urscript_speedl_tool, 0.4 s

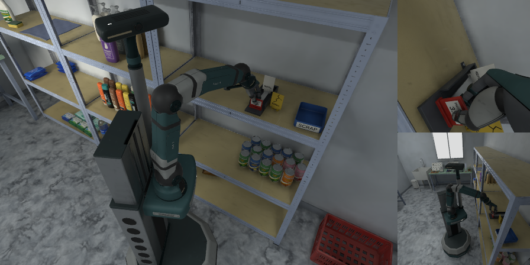R 257 716 961, 34 93 -14, 39 0 92, 0, tips 15 37 124, 21 53 125, 4 51 126. Base. Camera 768, -1 69 72, 100 2 0

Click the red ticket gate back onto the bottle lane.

speedl(in_tool([0.011, 0.000, 0.024, -0.01, 0.00, 0.00]), a=5)
rq_move(255)
set_thumb([0.009, 0.054, -0.038])
set_index([-0.002, -0.033, -0.023])
set_middle([0.002, -0.021, -0.015])
set_base([0.000, 0.000, 0.000])
